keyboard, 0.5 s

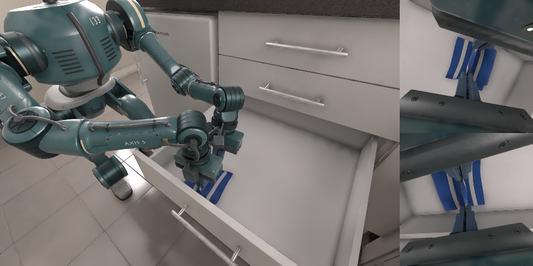R -30 443 276, 2 100 4, 86 0 -50, 2. L 15 443 340, -18 96 -21, -88 -6 47, 3. Camera 976, -5 67 74, 100 8 0

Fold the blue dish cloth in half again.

R> d35 f28 s16 q2 l3 x2 L> d29 f29 s11 i5 q2 j4 z2
